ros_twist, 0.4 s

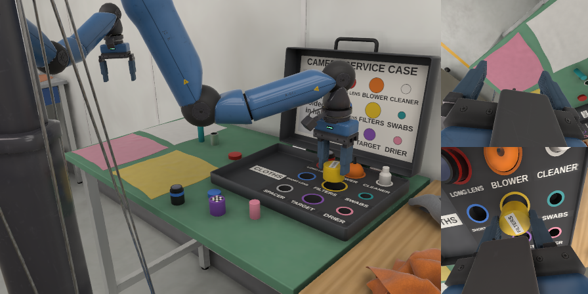R 125 -655 83, 0 0 -100, -69 -72 0, 51. L 623 37 231, 0 0 -100, 0 -100 0, 94. Base. Camera -799 -476 498, 93 10 -36, 9 -99 -6

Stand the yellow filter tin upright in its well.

right_twist: {linear: {x: 0.003, y: -0.003, z: -0.013}, angular: {x: 0.00, y: 0.00, z: 0.00}}
right_gripper: {position: 0.041}
left_twist: {linear: {x: 0.000, y: 0.000, z: 0.000}, angular: {x: 0.00, y: 0.00, z: 0.00}}
left_gripper: {position: 0.094}
cmd_vel: {linear: {x: 0.000, y: 0.000}, angular: {z: 0.000}}
